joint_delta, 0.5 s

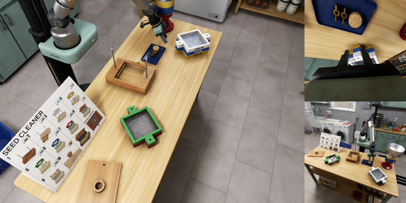R joints -29 35 0 107 -17 12 22, 574 276 112, 43 17 -89, -38 92 -1, 40. Torso joints 527. Base. Camera 953 -800 1052, -22 53 -82, 91 41 1

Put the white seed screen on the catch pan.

R564621648266463611391500 T502
